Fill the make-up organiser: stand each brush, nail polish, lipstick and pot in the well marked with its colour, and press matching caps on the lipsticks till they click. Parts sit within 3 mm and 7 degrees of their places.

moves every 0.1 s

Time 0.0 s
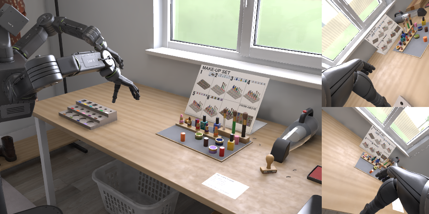C521 R465621590500600500587500549080t513490603i518589604m503590605r489590602l476588586e411571511 L442611677500600500413500451081t513510603i518411604m503410605r489410602l476412586e357561706

R498500500 L498501500
R498499500 L498499500
R498496500e500494501 L498496500e500495499
R499491500e500489501 L499491500e500490499
R499486501e500482502 L499486501e500484500
R499480501e500477502 L499481501e500479500
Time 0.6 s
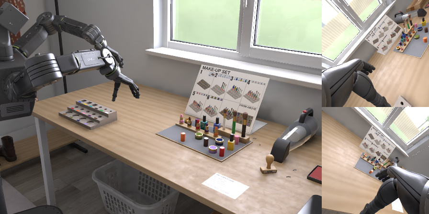C521 R465619590500600500587500549080t513490603i518589604m503590605r489590602l476588586e411569511 L442609677500600500413500451081t513510603i518411604m503410605r489410602l476412586e357559706

R498475501e500473501 L498475501e500475500
R498469500e499470501 L498470500e500471499
R498466500e499468501 L498466500e499469499
R498468500e499468501 L498468500e500469499
R498469500e500467502 L498468500e500470499
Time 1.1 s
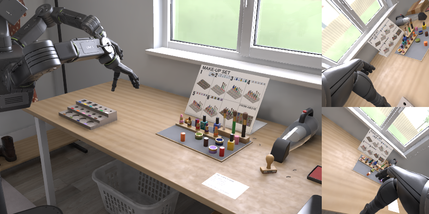C521 R465608590500600500587500549080t513490603i518589604m503590605r489590602l476588586e411559511 L442599677500600500413500451081t513510603i518411604m503410605r489410602l476412586e357548706

R499471500e500468502 L499470501e500470499
R499472500e500469501 L499472501e500471500
R499472500e500469501 L499472501e500471499
R498473500e500470501 L498473500e500471500
R498471500e500469501 L498472500e500471500
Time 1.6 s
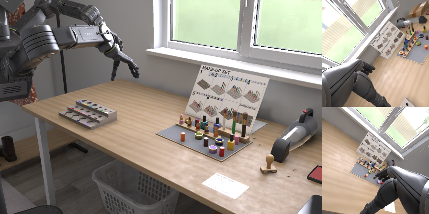C521 R466596590500600500587500549080t513490603i518589604m503590605r489590602l476588586e411547511 L443586677500600500413500451081t513510603i518411604m503410605r489410602l476412586e357537706

R498470501e500468501 L498471500e500470499
R498471501e500468502 L498471501e500470499
R498472501e500469502 L498472501e500471499
R498473500e500470501 L498473501e500472500
R498473500e500470501 L498473500e501472500
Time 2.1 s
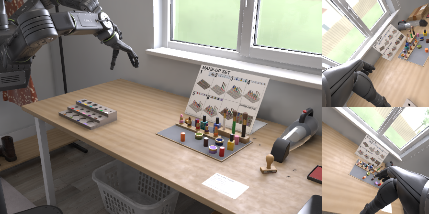C521 R465584590500600500587500549080t513490603i518589604m503590605r489590602l476588586e411536511 L442575677500600500413500451081t513510603i518411604m503410605r489410602l476412586e357526706

R498472500e500470501 L498472500e501471500
R498472500e501469501 L498472500e501470499
R498470500e500468501 L498470501e500469499
R498471500e500468501 L498471501e500470499
R498471500e500469502 L499471501e500470499
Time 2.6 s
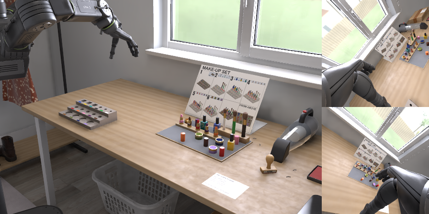C521 R465573590500600500587500549080t513490603i518589604m503590605r489590602l476588586e411525511 L442563677500600500413500451081t513510603i518411604m503410605r489410602l476412586e357515706

R499472501e500469502 L499472500e501471499
R499472501e501469502 L499473500e501471499
R499472501e500469502 L498472500e501471500
R498472500e500469501 L498473500e500471500
R498472500e500469501 L498472501e500471500
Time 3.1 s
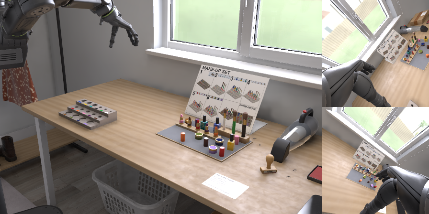C521 R466562590500600500587500549080t513490603i518589604m503590605r489590602l476588586e411514511 L443552677500600500413500451081t513510603i518411604m503410605r489410602l476412586e357504706

R498471500e500469501 L498472501e500470499
R498472500e500469501 L498472501e500470499
R498474500e501470501 L498474500e501471500
R498478500e501471501 L498478500e501472500
R498483500e501476501 L498483500e501478500
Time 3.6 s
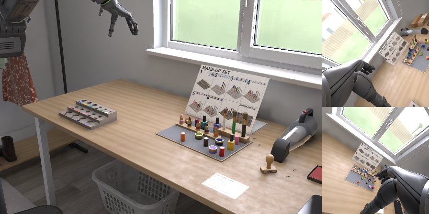C521 R466552590500600500587500549080t513490603i518589604m503590605r489590602l476588586e411503511 L443543677500600500413500451081t513510603i518411604m503410605r489410602l476412586e357493706

R498489501e501484501 L498489501e501485500
Re501491501
hold
hold
L498500500
hold
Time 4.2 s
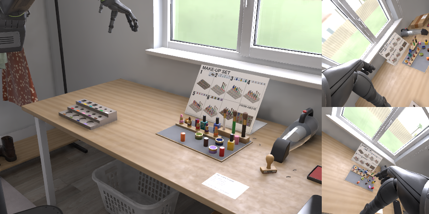C521 R466549590500600500587500549080t513490603i518589604m503590605r489590602l476588586e411499511 L443539677500600500413500451081t513510603i518411604m503410605r489410602l476412586e357489706

hold
B500499502
R498500500 B501496507
B501492515
B502487524
B503483533
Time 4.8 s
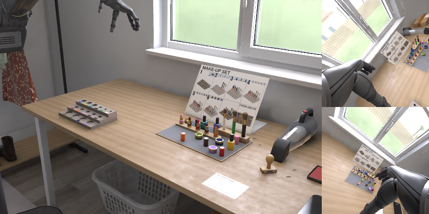C521 R467549593500600500586500552080t513490603i518589604m503590605r489590602l476588586e417499512 L441539679500600500414500448081t513510603i518411604m503410605r489410602l476412586e355489705

B504479542
B504475550
B505470557
B506467563
B507464569
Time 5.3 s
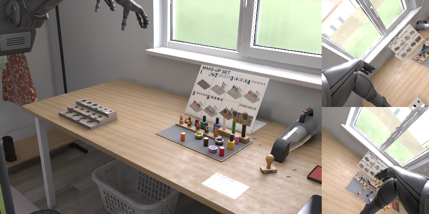C521 R476549609500600500574500567080t513490603i518589604m503590605r489590602l476588586e441499519 L434539689500600500426500433081t513510603i518411604m503410605r489410602l476412586e345489698

B508462574
B509459579
B509458582
B509457585
B510456586
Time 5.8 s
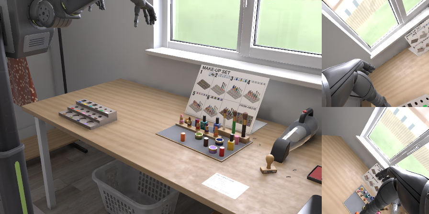C521 R484549636500600500552500586080t513490603i518589604m503590605r489590602l476588586e475499540 L421539700500600500448500415081t513510603i518411604m503410605r489410602l476412586e333489684

B510455587
B510456586
B509457584
B509458582
B508460579
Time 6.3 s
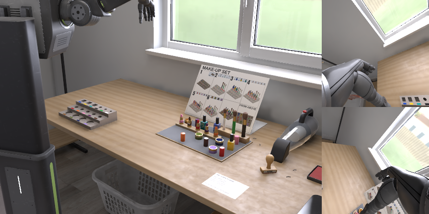C521 R483549665500600500523500597080t513490603i518589604m503590605r489590602l476588586e504499572 L404539708500600500476500403081t513510603i518411604m503410605r489410602l476412586e324489665

B508462575
B507464569
B507467563
B506471557
B505474550
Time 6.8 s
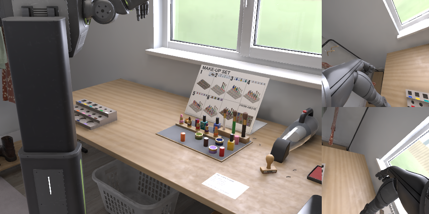C521 R477549686500600500501500600080t513490603i518589604m503590605r489590602l476588586e519499602 L390539710500600500499500400081t513510603i518411604m503410605r489410602l476412586e322489650

B503478542
B503483534
B502488525
B501492516
B500497508
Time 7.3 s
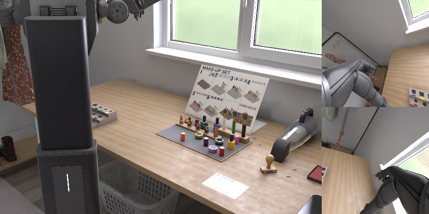C521 R472550700499600499488501599080t513490603i518589604m503590605r489590602l476588586e523498616 L383540712499600499512500401081t513510603i518411604m503410605r489410602l476412586e319488640

hold
hold
hold
hold
hold
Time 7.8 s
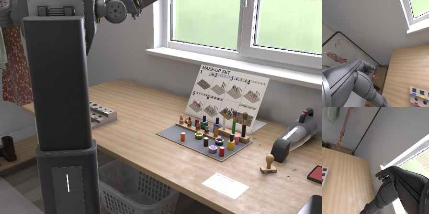C521 R470549698500600500488500599080t513490603i518589604m503590605r489590602l476588586e523498617 L381539710500600500512500401081t513510603i518411604m503410605r489410602l476412586e318488639

hold
hold
hold
hold
hold
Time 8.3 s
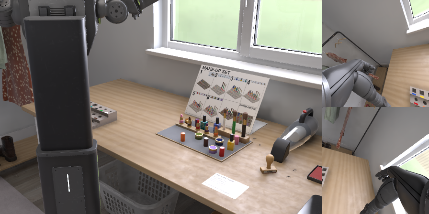C521 R470549698500600500488500599080t513490603i518589604m503590605r489590602l476588586e523498617 L381539710500600500512500401081t513510603i518411604m503410605r489410602l476412586e318488639

hold
R500501498 L499501498
Rr500499500 L499501497
Ri501500500r500485501l500495502
Ri502500500m501500500r501459492l503472506
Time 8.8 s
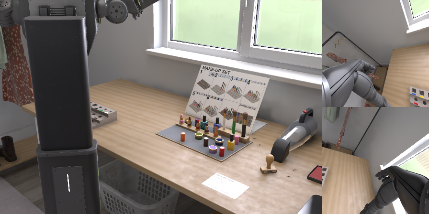C521 R471549699500600500488500599080t513490603i518589604m503590605r489586603l476586587e523499616 L381539710500600500512500401081t513510603i518411604m503410605r489410602l476412586e318488639

Rm502500500r502448467l506450491
Rr502463457l506453467
Rl501475462
Rr501498486l501495476
Rr500499494l501501490
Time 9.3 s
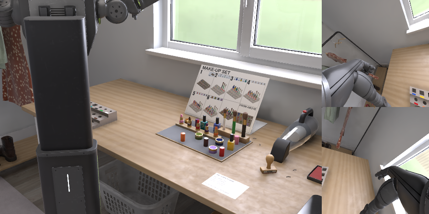C521 R471549699500600500488500599080t513489603i520589604m505590605r492534560l482532554e523499616 L381539710500600500512500401081t513510603i518411604m503410605r489410602l476412586e318488639

Rr500500495
R499500500501500500500r500500497
R503498506503501502500l500500499e503511508
R510495516506503504500e509524509
R522493527510506507500e514540510
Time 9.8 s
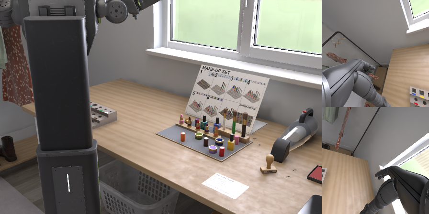C521 R471549700499600501488499599080t513489603i520589604m505590605r492534556l482533550e524501617 L381539710500600500512500401081t513510603i518411604m503410605r489410602l476412586e318488639

R540493537513511510500e517554508
R564498542515517512500e518566503
R593508539516524513500e517578495
R625525527514533512500e514585484
R655547505510542510500e507586471
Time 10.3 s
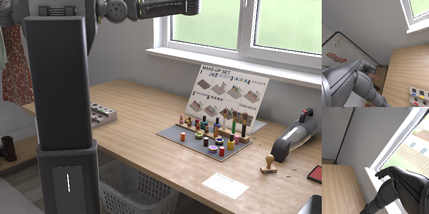C521 R497548717486596522512479597080t513489603i520589604m505590605r492533556l482533550e531529616 L381539710500600500512500401081t513510603i518411604m503410605r489410602l476412586e318488639

R680573471504550508500e500581457
R694597430497556506500e492574445
R693616384490560505500e486563438
R676625343484561504500e480551434
R646623313480559503500e476541436
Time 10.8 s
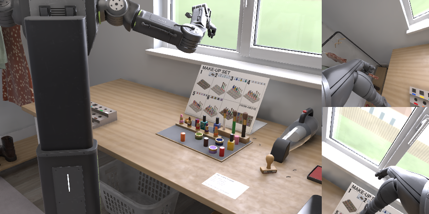C521 R561577700493595529569484571080t513489603i520589604m505590605r492533556l482533550e528561593 L382539710500600500512500401081t513510603i518411604m503410605r489410602l476412586e318488639

R610610301478554502500e474530442
R575590309479547502500
R545568336481537502500
R524545379486526501500
R510526427491516500500
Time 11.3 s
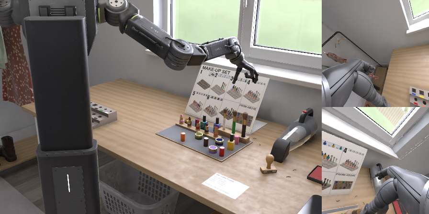C521 R600614630500600506598499517080t513489603i520589604m505590605r492533556l482533550e516571569 L381539710500600500512500401081t513510603i518411604m503410605r489410602l476412586e318488639

R503512464495508500500
hold
hold
hold
hold
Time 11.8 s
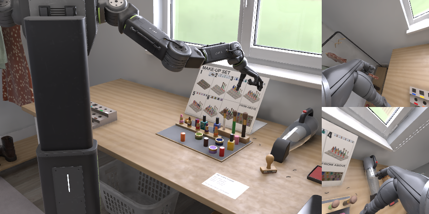C521 R602618617500600500600500507080t513489603i520589604m505590605r492533556l482533550e515571567 L381539710500600500512500401081t513510603i518411604m503410605r489410602l476412586e318488639

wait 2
R497501499
R496501498
hold
R496501498
hold
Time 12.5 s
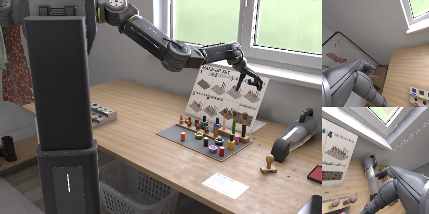C521 R601619617500600500600500507080t513489603i520589604m505590605r492533556l482533550e515571567 L381539710500600500512500401081t513510603i518411604m503410605r489410602l476412586e318488639

hold
hold
R498509499500497500500t500503501i500494501m500497500
R498518499500494500500t500509501i500488501m500491500
R498530499500490500500t500512501i500486501m500488500
R498538499500487500500t500512500i500488500m500488500
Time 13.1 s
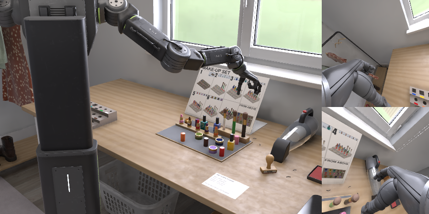C521 R601624617500600500599500514065t513500605i520576606m505579605r492533556l482533550e514572567 L381539710500600500512500401081t513510603i518411604m503410605r489410602l476412586e318488639

R497542499500485500500t500511500i500489500m500488500
R497543499500485500500t500512500i500490500m500488500
R497539499501487499500t500507500i500496500m500490500
R497532499501489499500t500505500i500497500m500495500
R497521499t500504500m500497500
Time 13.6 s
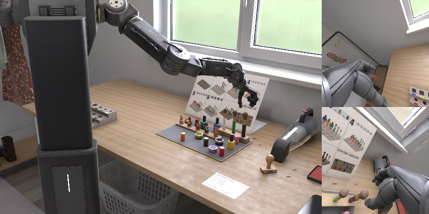C521 R601639617500600500595500531040t513512605i520565606m505565605r492533556l482533550e514575571 L381539710500600500512500401081t513510603i518411604m503410605r489410602l476412586e318488639

Ri500496499m500498499r500500499
Rt501514497i500491498m500492498r500500498l500500498
Rt500502500i500498500m500498500r500501500l500500499
Rt500498500i500503501m500502501r500500501l500500501
Rt499494501r500500501l500500501
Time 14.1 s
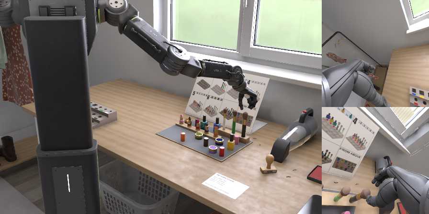C521 R601641617500600500594500533033t513517604i520562605m505563605r492534556l482533550e514576572 L381539710500600500512500401081t513510603i518411604m503410605r489410602l476412586e318488639

R497502499
R496511499
R496522499
R495534499
R495540498500500501500
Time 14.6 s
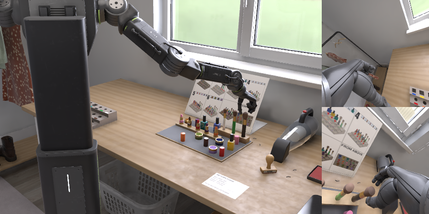C521 R601646617500600500594500533036t513515604i520564606m505564605r492534556l482533550e514578574 L381539710500600500512500401081t513510603i518411604m503410605r489410602l476412586e318488639

R495538498
R495531498
R495519499
R495510499
hold
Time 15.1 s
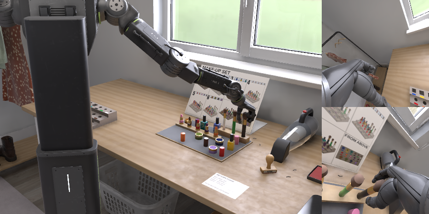C521 R601658617499600500594501533036t513515604i520564606m505564605r492534556l482533550e514581583 L381539710500600500512500401081t513510603i518411604m503410605r489410602l476412586e318488639

hold
hold
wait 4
R496498499
hold
hold
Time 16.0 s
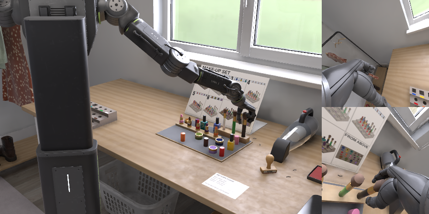C521 R601658617499600500594501533036t513515604i520564606m505564605r492534556l482533550e515581584 L381539710500600500512500401081t513510603i518411604m503410605r489410602l476412586e318488639

hold
hold
Rt500506500i500494500m500495500
R495499499
Ri500494500m500495500
Rt500504500i500494500m500495500
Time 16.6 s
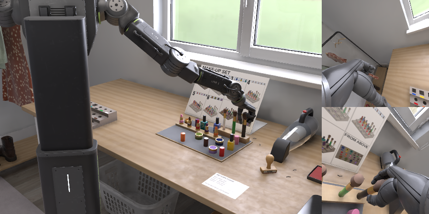C521 R601658617499600500594501533025t513520604i520558606m505559605r492534556l482533550e515581584 L381539710500600500512500401081t513510603i518411604m503410605r489410602l476412586e318488639

Rt500504500i500494500m500495500
Rt500504500i500494500m500495500
Rt500504500i500494500m500495500
Rt500504500i500494500m500495500
Rt499500500i500496500m500495500
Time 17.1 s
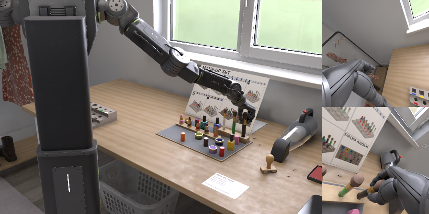C521 R601658617499600500594501533014t513525605i520551606m505552606r492534556l482533550e515581584 L381539710500600500512500401081t513510603i518411604m503410605r489410602l476412586e318488639

Rt500499500i500499499m500494500
Rm500494500
Rt501504499i500496499m500499499
Rt501511498i499494499m500499498r500500499l500500499
Rt500510498r500500497l501500498
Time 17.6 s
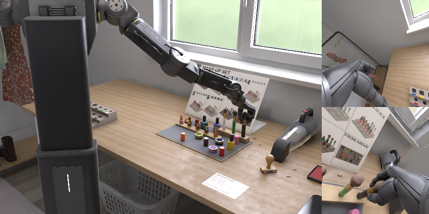C521 R601658617499600500594501533011t513524605i520548606m505548605r492534555l482533550e515581584 L381539710500600500512500401081t513510603i518411604m503410605r489410602l476412586e318488639

Rt500510498m500497499
Ri499494498l501500498
R494497500t501509498m500496498r500500498l500500498
R495490500r500500498l500500498
R495480499i498494498r500500498l500500498
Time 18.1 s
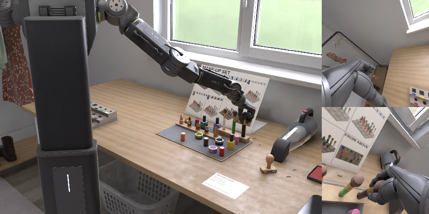C521 R601658617499600500594501533010t512525605i521548606m506548605r492534552l483533547e514581583 L381539710500600500512500401081t513510603i518411604m503410605r489410602l476412586e318488639

R496468499t502510497r500500498l500500498
R495461499r500500498l500501498
R490463498t502511497i499493497m499496498r500501498
R481470498500499500500m499495498
R466478501500496500500t502512497r500501499l500501499
